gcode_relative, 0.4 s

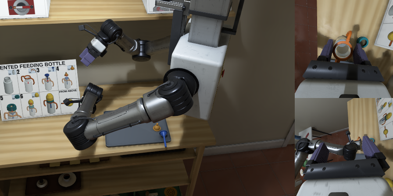R 495 27 452, 49 61 -62, 50 -78 -37, 94. L 515 93 143, 37 20 -91, 47 -88 0, 56. Base. Camera -95 1052 1253, 21 -72 -66, -95 -32 5

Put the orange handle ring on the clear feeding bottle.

T2 G91 G1 X-0.3 Y-0.9 Z-11.8 A3.3 B-6.3 C-0.4 S47.0
